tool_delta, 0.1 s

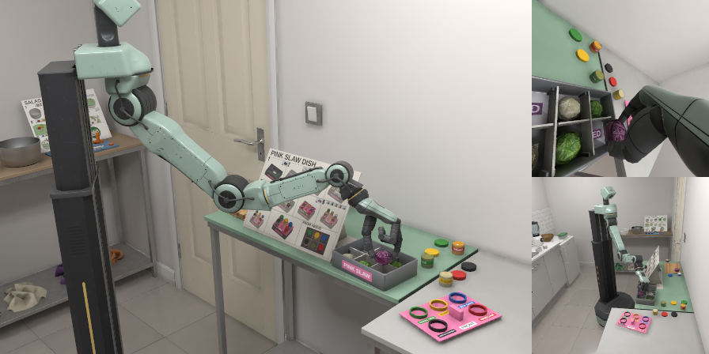R 311 795 1574, -2 94 -34, 99 -2 -11, 26, tips 19 25 148, 19 87 150, 8 53 80, -13 50 71. Base. Camera 891, -1 33 94, 100 4 0

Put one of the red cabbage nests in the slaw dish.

R501502502499500500485t500505499i501496500m500500500r500500500 B500500500
